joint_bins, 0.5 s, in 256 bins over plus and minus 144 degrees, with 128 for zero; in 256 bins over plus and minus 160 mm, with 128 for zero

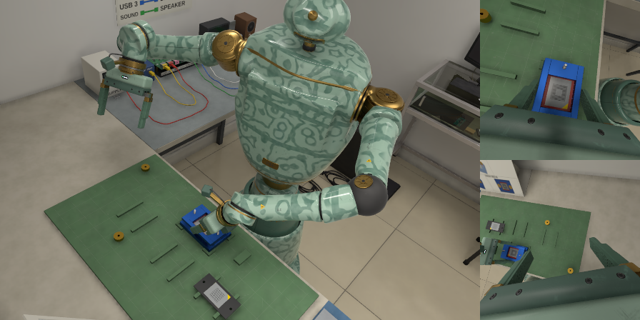R joints 55 72 -20 127 119 -117 -107, 448 -345 298, 49 9 -87, 18 -98 -1, 110. L joints 93 15 -115 89 125 -42 144, 438 -61 50, -14 -55 -82, -97 24 0, 79. Torso joints 324. Base. Camera 1040 259 935, -68 -28 -68, -49 86 13

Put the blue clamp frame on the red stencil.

128 128 128 128 128 128 128 255 128 128 128 128 128 128 128 216 128 128 128 128
